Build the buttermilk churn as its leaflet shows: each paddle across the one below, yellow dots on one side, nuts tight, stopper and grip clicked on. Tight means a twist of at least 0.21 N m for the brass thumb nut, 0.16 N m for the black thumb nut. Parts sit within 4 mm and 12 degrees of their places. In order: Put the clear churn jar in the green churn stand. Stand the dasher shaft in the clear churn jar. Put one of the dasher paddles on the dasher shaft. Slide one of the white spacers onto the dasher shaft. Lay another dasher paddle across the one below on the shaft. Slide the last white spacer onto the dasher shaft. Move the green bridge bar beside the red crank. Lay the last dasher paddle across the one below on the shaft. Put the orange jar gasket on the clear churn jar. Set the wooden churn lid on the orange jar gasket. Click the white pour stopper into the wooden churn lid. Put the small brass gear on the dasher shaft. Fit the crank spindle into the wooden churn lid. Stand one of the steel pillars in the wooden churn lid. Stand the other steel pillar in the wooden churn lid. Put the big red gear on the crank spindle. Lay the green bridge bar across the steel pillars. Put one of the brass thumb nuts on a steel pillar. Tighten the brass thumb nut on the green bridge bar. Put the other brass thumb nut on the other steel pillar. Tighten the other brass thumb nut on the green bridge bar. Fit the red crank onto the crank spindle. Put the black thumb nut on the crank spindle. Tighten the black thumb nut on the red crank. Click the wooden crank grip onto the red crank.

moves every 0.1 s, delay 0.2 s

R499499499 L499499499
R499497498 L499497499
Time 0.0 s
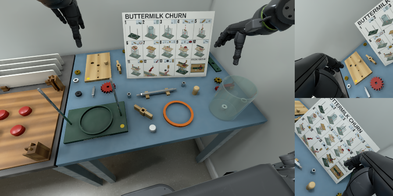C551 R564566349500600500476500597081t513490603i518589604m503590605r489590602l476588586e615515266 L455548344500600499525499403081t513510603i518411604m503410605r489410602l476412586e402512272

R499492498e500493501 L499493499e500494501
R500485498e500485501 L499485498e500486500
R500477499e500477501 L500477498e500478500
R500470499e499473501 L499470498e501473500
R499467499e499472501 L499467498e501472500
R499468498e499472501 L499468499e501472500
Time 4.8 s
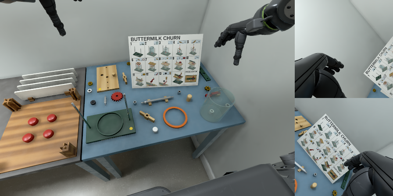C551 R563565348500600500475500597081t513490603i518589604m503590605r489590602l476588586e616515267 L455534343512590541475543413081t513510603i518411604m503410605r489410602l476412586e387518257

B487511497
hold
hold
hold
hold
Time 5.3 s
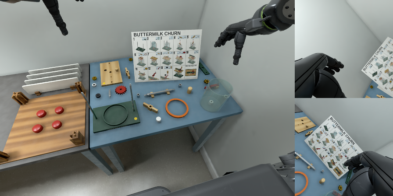C551 R564566349500600500476500597081t513490603i518589604m503590605r489590602l476588586e615515266 L455535344512591540475542413081t513510603i518411604m503410605r489410602l476412586e387518257

hold
hold
hold
hold
hold
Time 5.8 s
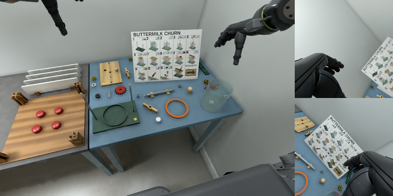C551 R564565349500600500476500597081t513490603i518589604m503590605r489590602l476588586e616515267 L455535343512591541475542413081t513510603i518411604m503410605r489410602l476412586e387518257

hold
hold
hold
R497500499500499500500
R490503501501495501500e503509508
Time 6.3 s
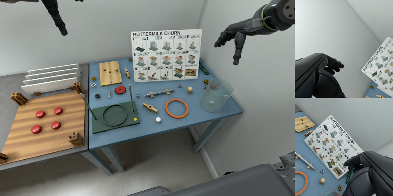C551 R564566349500600500476500597081t513490603i518589604m503590605r489590602l476588586e616515266 L455535343512591541475542413081t513510603i518411604m503410605r489410602l476412586e387518257

R480506502501489503500e506521516
R469509502503482505500e511537522
R464509502505477508500e513552526
R466508502508476511500e515567523
R477506502512478514500e515581514
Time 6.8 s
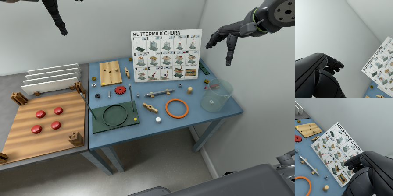C551 R555568350495600502459496591081t513490603i518589604m503590605r489590602l476588586e618524273 L455535343512591541475542413081t513510603i518411604m503410605r489410602l476412586e387518257

R495504503515484516500e514590500
R518504503517491515500e511592482
R540506502518499513500e505586468
R560511498517506508500e502574453
R571513493515511504500e498560447
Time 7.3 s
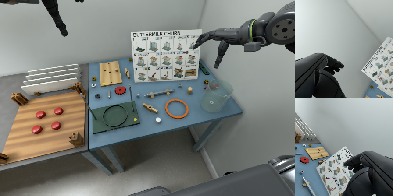C551 R553571352474595519444469577081t513490603i518589604m503590605r489590602l476588586e623561272 L455535343512591541475542413081t513510603i518411604m503410605r489410602l476412586e387518256

R572514488511514500500e495545448
R563513486508514497500e494531454
R547509488505511496500e495518467
R527505492e498508481
hold
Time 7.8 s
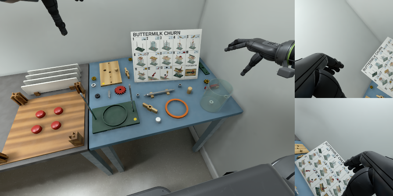C551 R580576349477589539458455579081t513490603i518589604m503590605r489590602l476588586e621580251 L455535343512591541475542413081t513510603i518411604m503410605r489410602l476412586e387518257

R502500498
hold
hold
hold
hold
hold
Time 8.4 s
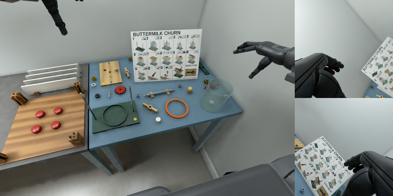C551 R584576348479589540459455579081t513490603i518589604m503590605r489590602l476588586e621581249 L455535343512591540475542413081t513510603i518411604m503410605r489410602l476412586e387517257

R498498498
hold
hold
hold
hold
hold
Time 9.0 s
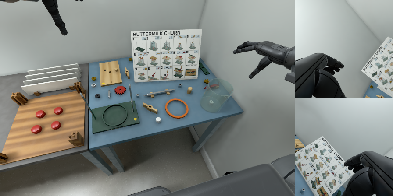C551 R583576348479589540459455579081t513490603i518589604m503590605r489590602l476588586e621581249 L455535343512591541475542413081t513510603i518411604m503410605r489410602l476412586e387518257

Ri501500500r500491501l500498501
Rm501500500r500464495l502480506
Ri502500500m502500500r502446473l505455497
Rr502456456l506448474
Rr502478462l504466460
hold
Rr500500495l500500487
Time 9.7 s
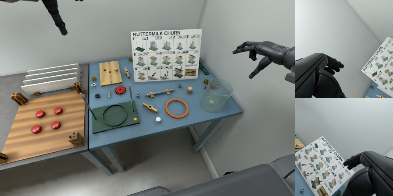C551 R583576348479589540459455579081t513490603i520589604m505590605r491533564l482532566e621581249 L455535343512591541475542413081t513510603i518411604m503410605r489410602l476412586e387518257

Ri500499500r500501496l500501495
R503512500499501500500t500506501i500491501m500494500
R509531504497502499500t500511501i500486501m500488500
R514549507496502498500t500512501i500486501m500488500r500500499
R517558509495502497500t500513500i500488500m500488500
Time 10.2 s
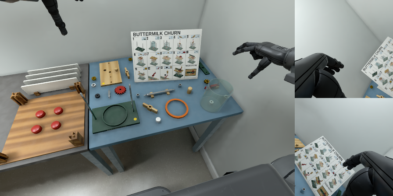C551 R584580349480590539459456580075t513495604i520581605m505584605r491534556l482533550e621582248 L455535343512591541475542413081t513510603i518411604m503410605r489410602l476412586e387518257

R518560509495503497500t500512500i500489500m500488500e498504496
R518561509495503497500t500513500i500489500m500488500e499502499
R518560509495503497500t500513500i500489500m500488500
R518559509495502497500t500510500i500495500m500490500
R516552508496502497500t500503500i500496500m500495500
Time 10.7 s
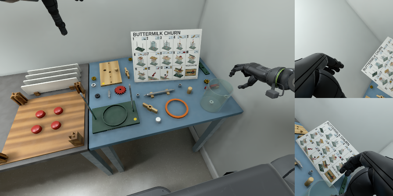C551 R592605353484593533461464585038t513514605i520562606m505565605r491534556l482533550e620584247 L455535343512591541475542413081t513510603i518411604m503410605r489410602l476412586e387518257

R513543506497502498500t500503500m500497500
R508529503498502498500t500502499i500497499m500498499
R504515501t500509498i500495499m500495499r500500498l500500499
Rt500501500i500499500m500499500r500500499l501500500
Ri500502501
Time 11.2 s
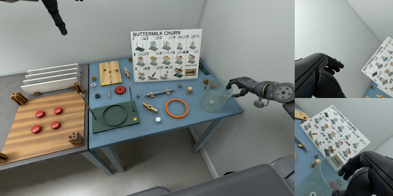C551 R597622355487595528462469587024t513521604i520557605m505558605r491534556l482533550e619586249 L455535343512591541475542413081t513510603i518411604m503410605r489410602l476412586e387518257

Rr500500501l500500501
Ri500502500
R499501499
R499510499
R500520498
R500526498
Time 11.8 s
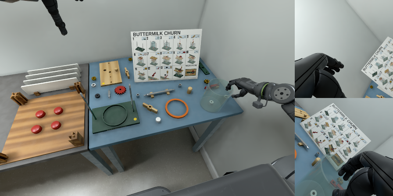C551 R597623355488595528462469587026t513520604i520559605m505558605r492534556l482533550e619586250 L455535343512591541475542413081t513510603i518411604m503410605r489410602l476412586e387518257

R500524498t500504500i500496500m500497500
R499516499t500505500i500495500m500495500
Rt500505500i500495500
Rt500504500i500495500m500495500
Rt500504500i500495500m500495500
